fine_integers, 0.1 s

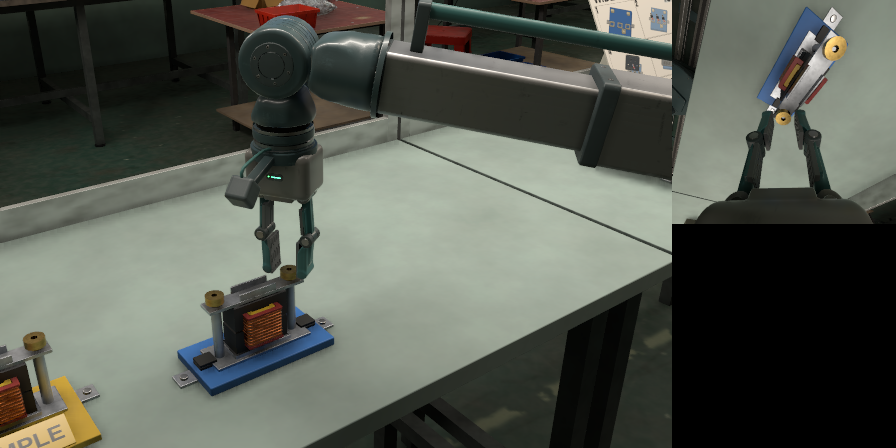R 843 -149 905, 0 0 -100, 94 -34 0, 27. Base. Camera 789 571 1303, 0 -90 -44, -100 0 0
84260,-14876,90541,25739,17990,44,2714,0,0,0

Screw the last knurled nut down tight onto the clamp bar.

84255,-14877,90539,19467,24652,48,2717,-1,-2,1
